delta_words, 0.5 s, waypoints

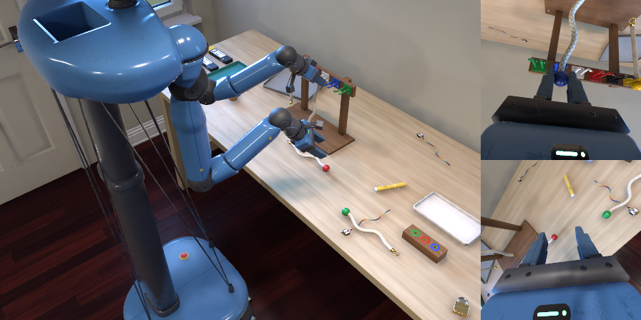R 207 1062 1240, 64 74 21, -2 28 -96, 55. L 230 970 1524, 57 72 40, -58 0 81, 28. Base. Camera 1288, -5 66 75, 100 7 0

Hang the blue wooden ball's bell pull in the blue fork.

R left 1 tipaway 0 L right 40 down 10 away 30 tipaway 0 close 7 B500500500
